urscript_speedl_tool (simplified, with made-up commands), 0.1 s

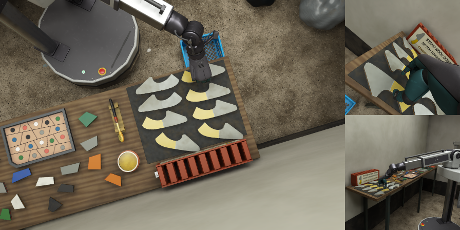R 116 1287 280, -1 100 0, 33 0 -94, 24, tips 15 18 122, 15 77 123, 6 36 86, -9 31 78, -18 32 70. Base. Camera 2144, 0 100 9, 100 0 0

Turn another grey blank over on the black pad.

speedl(in_tool([0.052, -0.006, -0.007, 0.03, -0.08, 0.22]), a=5)
rq_move(181)
set_thumb([0.000, -0.011, 0.000])
set_index([0.000, 0.010, 0.000])
set_middle([0.000, 0.000, 0.000])
set_ring([0.000, 0.000, 0.000])
set_little([0.000, 0.000, 0.000])
set_base([0.000, 0.000, 0.00])
